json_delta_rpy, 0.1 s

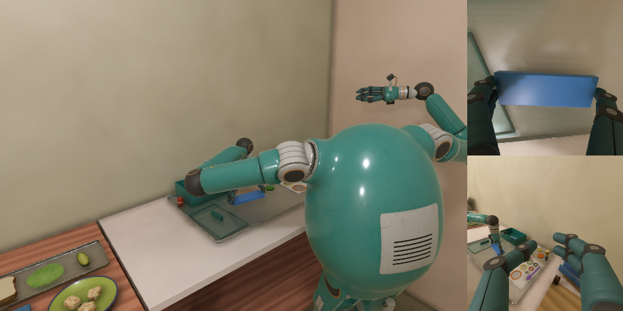R 389 -237 428, 60 80 -9, 79 -57 22, 24, tips 0 -21 145, 12 20 147, -12 20 147. L 372 296 47, 4 0 -100, 21 -98 1, 126, tips 0 83 141, 12 -79 143, -12 -80 143. Base. Camera -787 591 689, 92 -20 -35, -23 -97 -6

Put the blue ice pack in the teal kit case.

{"left": {"position": {"x": 8.9, "y": 10.5, "z": 13.0}, "rotation": {"roll": 0.0, "pitch": -0.1, "yaw": 0.9}}}
